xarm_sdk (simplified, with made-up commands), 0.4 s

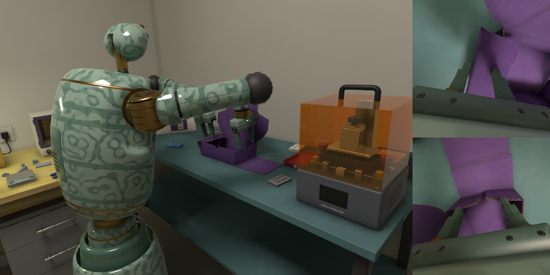R 564 -145 84, 11 0 -99, -99 -11 -11, 71. L 536 83 83, 18 -6 -98, 14 -99 9, 42. Base. Camera -166 -934 435, 53 80 -28, 82 -57 -7
right.set_servo_cartesian([563.9, -144.9, 83.5, -173.5, -0.7, -83.9])
right.set_gripper_position(549)
left.set_servo_cartesian([536.0, 83.4, 82.8, 175.0, -9.8, 9.0])
left.set_gripper_position(327)
base.move(0.0, 0.0, 0.0)

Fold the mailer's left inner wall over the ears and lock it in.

right.set_servo_cartesian([564.4, -145.5, 75.4, -180.1, -0.4, -83.4])
right.set_gripper_position(472)
left.set_servo_cartesian([535.8, 84.0, 78.0, 175.6, -9.6, 8.8])
left.set_gripper_position(328)
base.move(0.0, -0.1, 0.0)
